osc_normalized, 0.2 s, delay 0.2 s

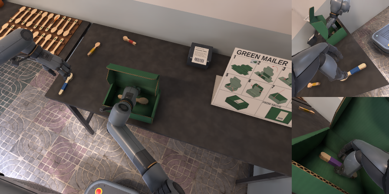R 615 30 807, 30 2 -96, 95 6 30, 32, tips 17 22 123, 26 71 125, 6 70 125, -15 70 121. L 584 386 880, 1 -1 -100, -9 100 -1, 46, tips 17 -16 124, 26 -78 125, 6 -78 125, -15 -78 121. Base. Camera 209 -184 1659, 45 15 -88, 32 -95 0

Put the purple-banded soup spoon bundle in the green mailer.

[-0.014, -0.001, 0.041, 0.000, 0.011, -0.001, 0.19, 0.000, 0.000, 0.000, 0.000, 0.000, 0.000, 0.000, 0.000, 0.000, 0.000, 0.000, 0.000, -0.012, 0.002, -0.054, -0.001, 0.003, 0.046, 0.03, 0.000, 0.000, 0.000, 0.000, 0.000, 0.000, 0.000, 0.000, 0.000, 0.000, 0.000, 0.000, 0.000, 0.000, 0.000]
